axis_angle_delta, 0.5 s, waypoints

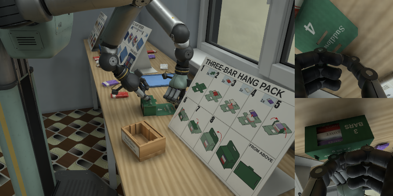R 440 16 65, 63 20 -75, -13 98 15, 0, tips 0 1 145, 23 11 108, 0 11 108, -23 11 108. L 571 33 16, -9 -9 -99, 71 70 -12, 0, tips 0 -1 144, 23 -11 108, 0 -12 108, -23 -11 109. Base. Camera 428 -944 515, 1 90 -43, 100 -1 0

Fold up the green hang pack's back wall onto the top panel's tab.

right position: 0.0 0.0 -0.3; rotation: -0.52 0.85 -0.08 0.4; thumb: 0.0 -0.7 0.4; index: 0.0 0.0 0.0; middle: 0.0 0.0 0.0; ring: 0.0 0.0 0.0
left position: -1.1 -0.3 -0.1; rotation: -0.01 0.13 -0.99 0.5; thumb: 0.0 0.2 0.2; index: 0.0 0.0 -0.1; middle: 0.0 0.0 0.0; ring: 0.0 0.0 0.0
base: 0.0 0.0 0.0
